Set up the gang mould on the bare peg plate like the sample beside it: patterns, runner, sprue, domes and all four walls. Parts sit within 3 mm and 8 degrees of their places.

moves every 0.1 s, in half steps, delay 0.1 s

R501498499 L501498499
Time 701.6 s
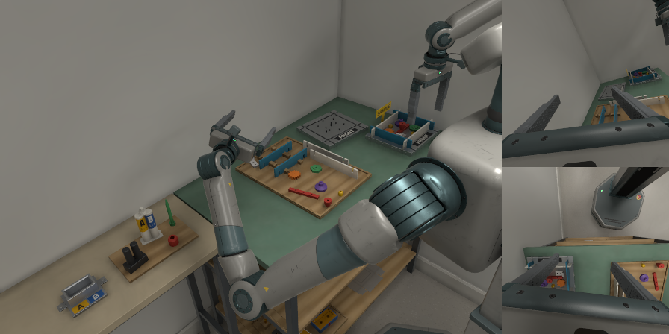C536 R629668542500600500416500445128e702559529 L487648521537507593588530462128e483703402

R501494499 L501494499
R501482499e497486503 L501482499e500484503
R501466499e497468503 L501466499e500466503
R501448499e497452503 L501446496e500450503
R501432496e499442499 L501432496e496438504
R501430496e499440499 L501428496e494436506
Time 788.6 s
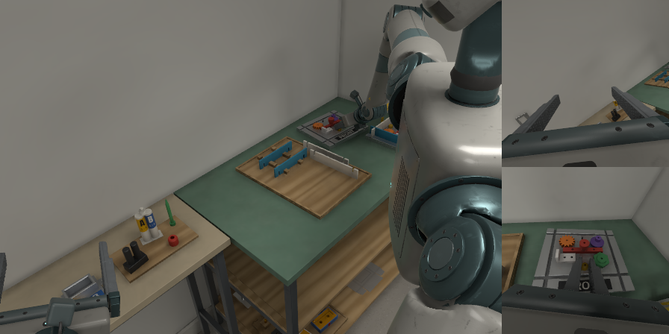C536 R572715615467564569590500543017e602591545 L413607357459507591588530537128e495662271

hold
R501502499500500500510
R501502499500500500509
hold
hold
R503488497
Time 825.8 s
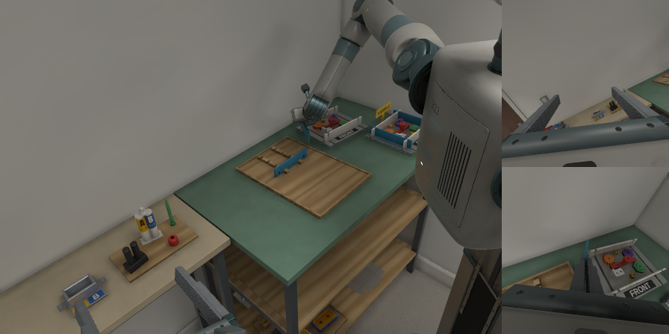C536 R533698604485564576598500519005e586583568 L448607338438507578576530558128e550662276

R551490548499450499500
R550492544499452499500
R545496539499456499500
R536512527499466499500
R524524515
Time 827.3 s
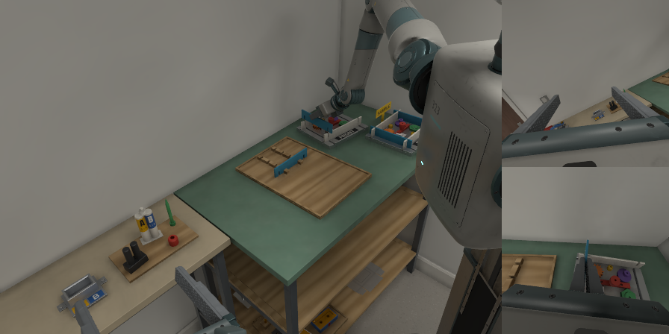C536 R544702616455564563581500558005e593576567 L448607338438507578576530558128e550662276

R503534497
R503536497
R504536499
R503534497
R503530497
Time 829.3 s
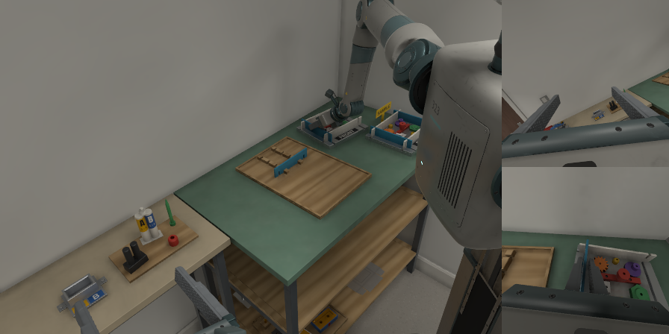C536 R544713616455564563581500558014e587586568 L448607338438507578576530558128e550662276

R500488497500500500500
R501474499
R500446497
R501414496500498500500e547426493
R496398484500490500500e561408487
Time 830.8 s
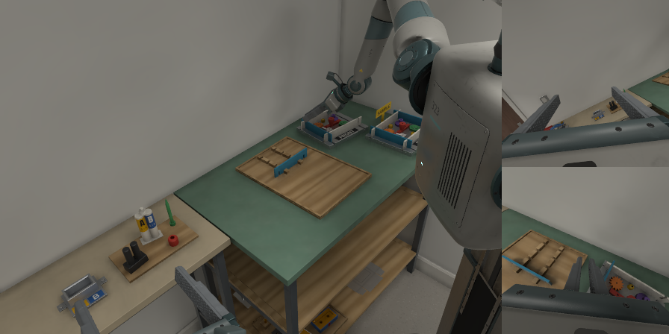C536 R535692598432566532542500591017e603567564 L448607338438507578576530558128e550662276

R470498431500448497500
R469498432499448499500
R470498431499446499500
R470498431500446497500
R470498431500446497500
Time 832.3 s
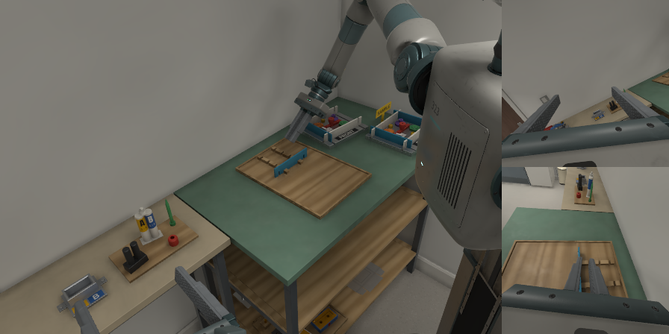C536 R515693559442570458442500581017e586570566 L448607338438507578576530558128e550662275

R493572476501484499500
R499570487
R501550496
R503528497
hold
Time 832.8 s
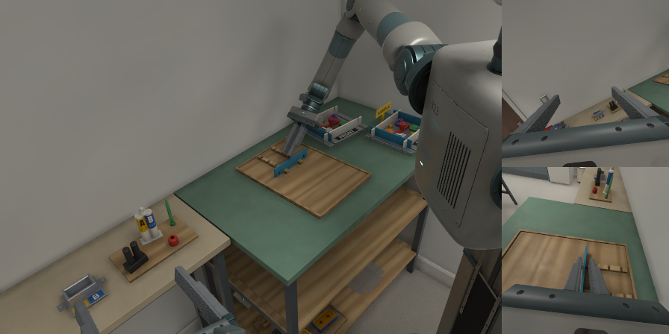C536 R513705554449571451431500572017e580581567 L448607338438507578576530558128e550662275

hold
hold
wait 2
R501506499
R503514497
R503526497
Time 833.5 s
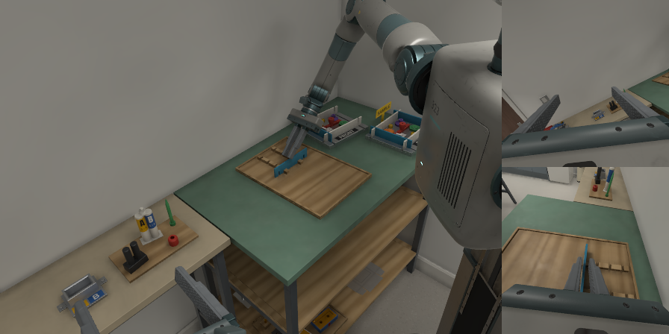C536 R513707554449571451431500573017e579583567 L448607338438507578576530558128e550662275

R501532496
R501530499
R501522499
hold
R503506497
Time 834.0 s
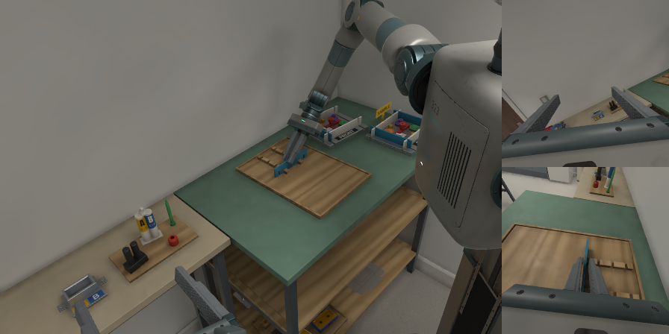C536 R513713554449571451431500573017e579588568 L448607338438507578576530558128e550662276

hold
R501498499500500500483
hold
hold
hold
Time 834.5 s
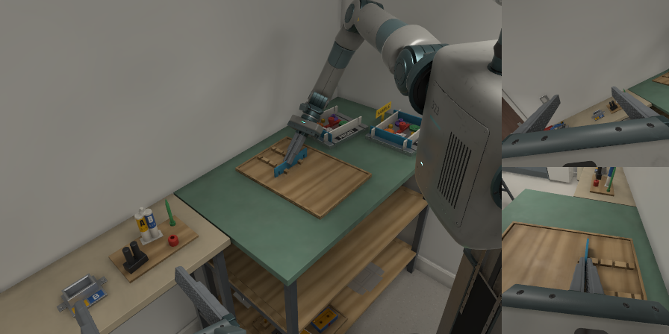C536 R513714554449571451431500573005e579589568 L448607338438507578576530558128e550662275

R503494497
R503482497
R504464499
R509438506500504500500
R517422517500510500500
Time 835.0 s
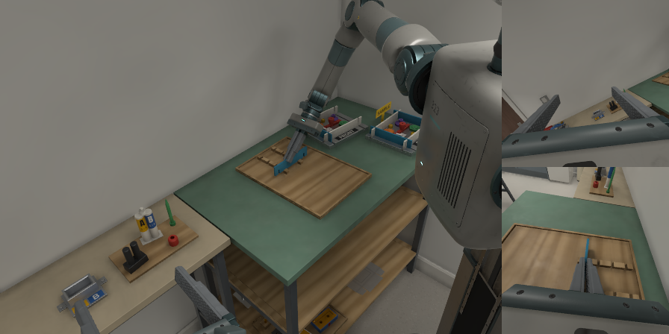C536 R513711554449571451431500573005e579587568 L448607338438507578576530558128e550662275

R534432539500522500500
R551454562499534501500
R566476579499544501500
R571486587501550501500
R573490592501552501500
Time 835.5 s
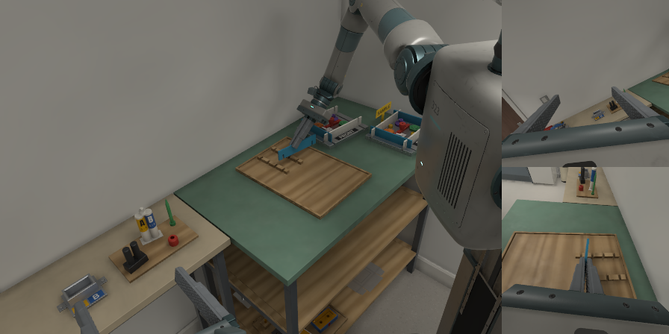C536 R520701563441570461446501584005e581575567 L448607338438507578576530558128e550662275

R575492591501552499500
R573492592500552500500e524488498
R574492593501552499500
R574492590501554501500
R575492591501552501500
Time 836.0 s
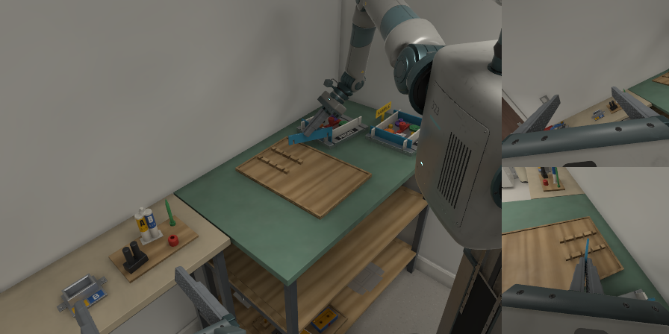C536 R534700582431571484478501598005e585572566 L448607338438507578576530558128e550662276

R574492590501552501500
R574492593501552499500
R574492590501552499500
R574492590501554499500
R574492590500554500500
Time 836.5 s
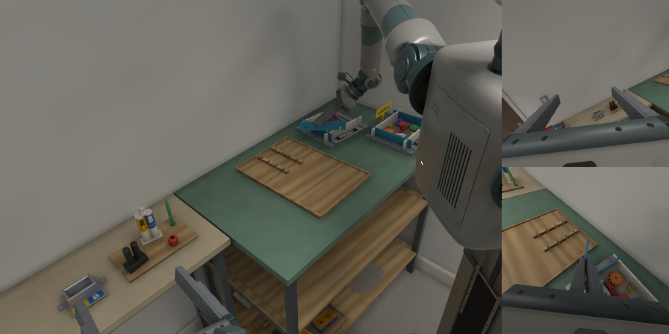C536 R548699599430571509513501599005e588571566 L448607338438507578576530558128e550662276

R575492591500554500500
R573492592500552500500
R574492590501552499500
R574492590501552499500
R574490590503552500500
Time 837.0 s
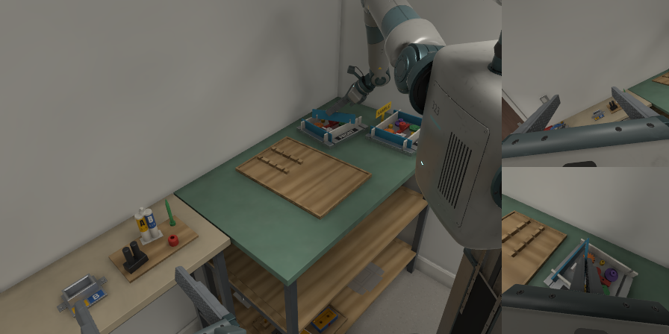C536 R562698617437571532546501589005e588572566 L448607338438507578576530558128e550662276

R575492591503552500500
R574492590500552500500
R571494587500550500500
R566498579500548500500
R548510559501536499500
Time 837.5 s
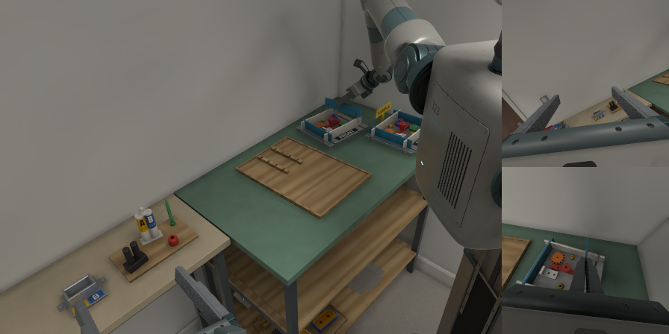C536 R576697635452571551573501568005e588574567 L448607338438507578576530558128e550662276

R530522535
R516522515
hold
R504504501501502501500
R503500497
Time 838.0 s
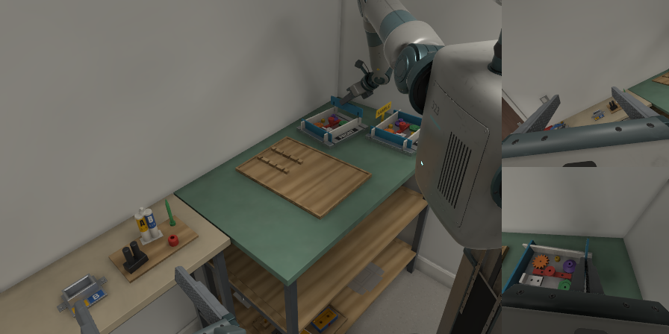C536 R580701641459571557581500558005e587578567 L448607338438507578576530558128e550662276

hold
hold
R500500497
R500504497
R500512497
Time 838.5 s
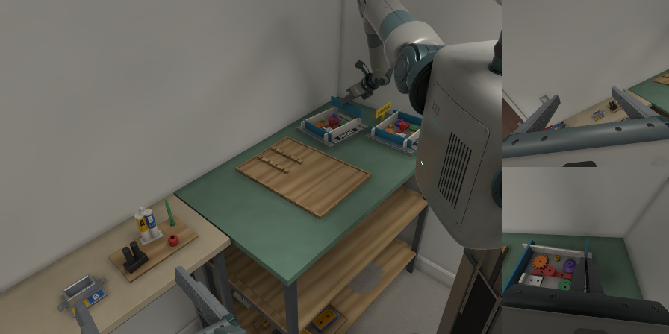C536 R580701641459570558582500558005e587579567 L448607338438507578576530558128e550662276

R501520499
R503528497
R503532497
R503536497
R501536499
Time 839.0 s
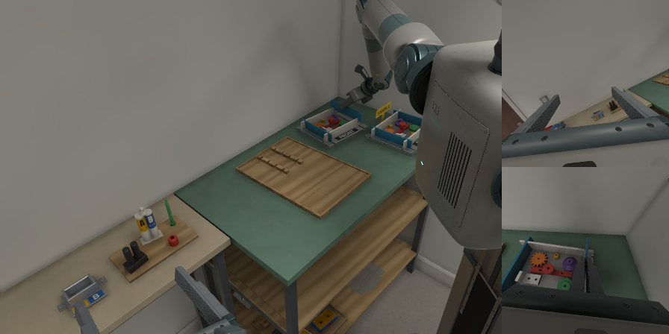C536 R580706641459570558581500558005e586583568 L448607338438507578576530558128e550662276

R501534499
R501530499
R503520497
hold
R501502499
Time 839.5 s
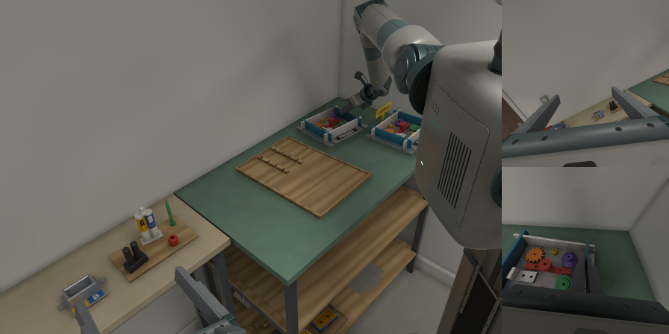C536 R580712641459570558582500558005e585590568 L448607338438507578576530558128e550662276

hold
hold
R501498499500500500500
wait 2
R501498499500500500510
R501498499500500500509
R501496499
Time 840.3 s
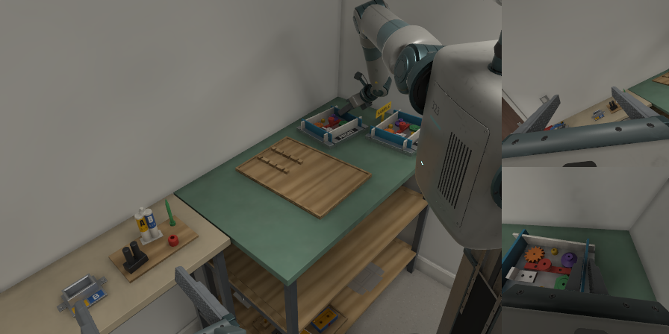C536 R580713641459571558582500558015e585591568 L448607338438507578576530558128e550662276

R501484499
R503468497
R503440497
R503412497500500500540
R508390489500500500540e527388490
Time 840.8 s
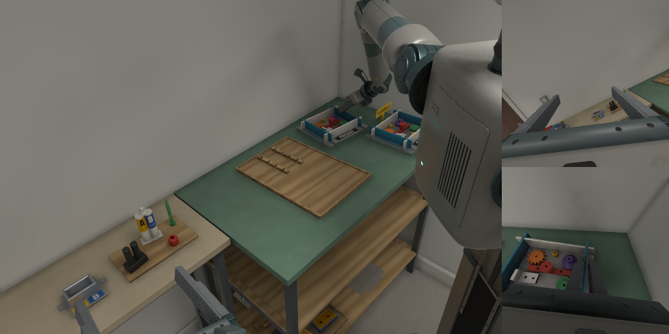C536 R580708641459571558582500558014e586587568 L448607338438507578576530558128e550662276

R515374479500498500540
R528374460500498500540
R541382445500498500540
R548400432499500501540
R552418428499500501500
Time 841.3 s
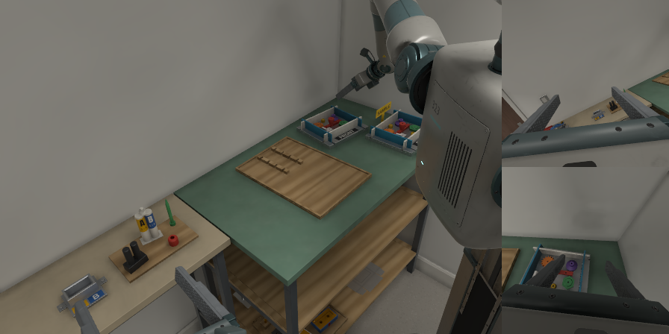C536 R584685635459571558581499558114e591564565 L448607338438507578576530558128e550662276

R546442436
R538460450
R522478469
hold
hold
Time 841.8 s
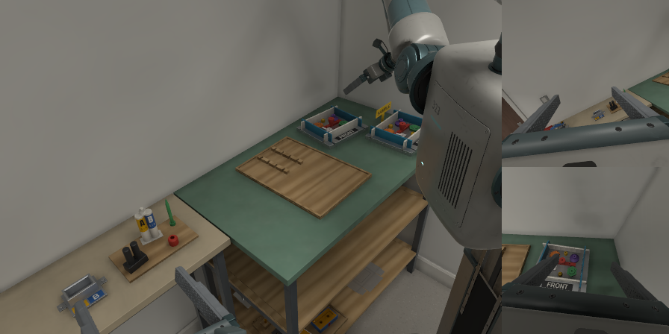C536 R592675625459571558581500558128e593552561 L448607338438507578576530558128e550662276

R503496497
hold
hold
hold
hold
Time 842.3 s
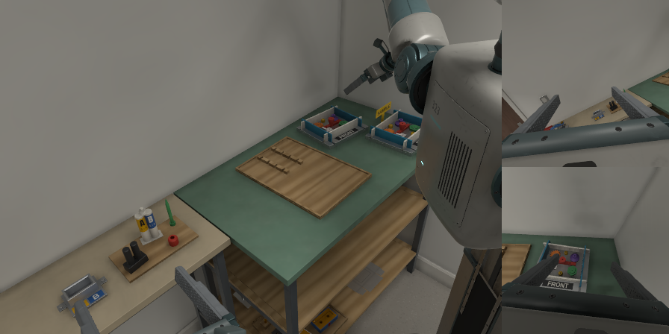C536 R592675625459571557581500558128e593551561 L448607338438507578576530558128e550662276

R503496497
hold
hold
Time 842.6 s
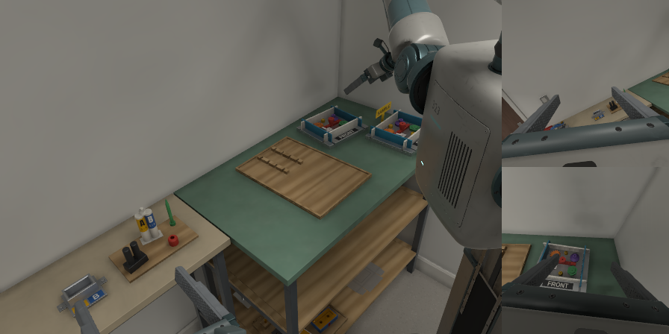C536 R592675625459571557581500558128e593551561 L448607338438507578576530558128e550662276

hold
hold
hold
hold
hold
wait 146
done
